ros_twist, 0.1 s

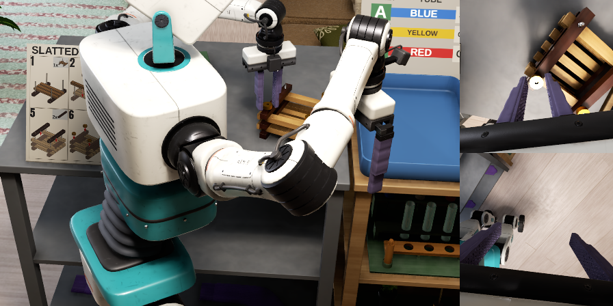R 294 -329 1186, 0 0 -100, 0 -100 0, 128. L 455 264 920, 0 0 -100, 99 -14 0, 33. Base. Camera -392 -1202 2033, 36 71 -60, 89 -45 0

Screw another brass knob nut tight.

right_twist: {linear: {x: 0.000, y: 0.000, z: 0.000}, angular: {x: 0.00, y: 0.00, z: 0.00}}
right_gripper: {position: 0.128}
left_twist: {linear: {x: 0.000, y: 0.000, z: 0.000}, angular: {x: 0.00, y: 0.00, z: 0.00}}
left_gripper: {position: 0.000}
cmd_vel: {linear: {x: 0.000, y: 0.000}, angular: {z: 0.00}}
